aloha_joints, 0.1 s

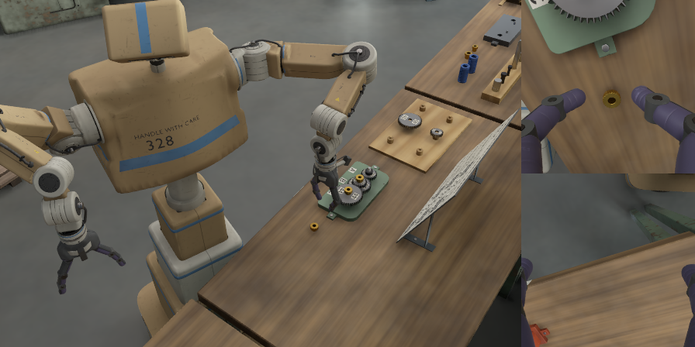R joints -26 142 21 126 -48 26 69, 316 -355 237, 0 0 -100, 0 100 0, 126, tips 0 -74 146, 0 74 147. L joints 99 51 -114 121 -72 -5 -17, 315 325 92, 0 1 -100, 100 8 0, 40, tips 0 29 146, 0 -28 147. Torso joints 552. Base. Camera 1239 -348 1308, -65 33 -69, 50 86 -6
[1.723, 0.897, -1.992, 2.116, -1.262, -0.091, -0.298, 0.31, 0.000, 0.029, 0.146, 0.000, -0.028, 0.147, -0.458, 2.480, 0.364, 2.203, -0.843, 0.447, 1.197, 1.00, 0.000, -0.074, 0.146, 0.000, 0.074, 0.147, 0.552, 0.000, 0.000, 0.000]

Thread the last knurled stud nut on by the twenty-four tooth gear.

[1.684, 0.775, -2.005, 2.070, -1.213, -0.108, -0.114, 0.31, 0.000, 0.029, 0.146, 0.000, -0.028, 0.147, -0.456, 2.479, 0.364, 2.204, -0.842, 0.448, 1.197, 1.00, 0.000, -0.074, 0.146, 0.000, 0.074, 0.147, 0.551, 0.000, 0.000, 0.000]
